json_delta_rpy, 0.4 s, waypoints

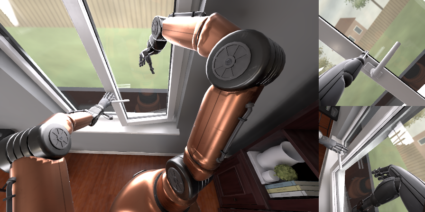R 466 -366 1539, 0 0 -100, 100 0 0, 81, tips 13 -10 103, 18 89 104, 3 90 105, -11 90 102. L 637 -156 1271, 35 -35 -87, -61 61 -49, 24, tips 46 -87 62, 22 -119 84, 4 -128 86, -15 -122 82. Camera 37 -53 1838, 48 -45 -75, -68 -73 0

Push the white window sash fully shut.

{"right": {"position": {"x": 0.9, "y": -0.6, "z": -0.5}, "rotation": {"roll": 0.1, "pitch": 0.0, "yaw": 0.0}}, "left": {"position": {"x": 55.6, "y": -44.4, "z": -7.5}, "rotation": {"roll": -4.4, "pitch": -4.6, "yaw": 0.1}, "thumb": {"thumb_x": -0.7, "thumb_y": -0.8, "thumb_z": 0.6}, "index": {"index_x": -0.2, "index_y": 0.6, "index_z": 0.8}, "middle": {"middle_x": -0.3, "middle_y": 0.0, "middle_z": -0.3}, "ring": {"ring_x": -0.1, "ring_y": 0.0, "ring_z": 0.1}}}
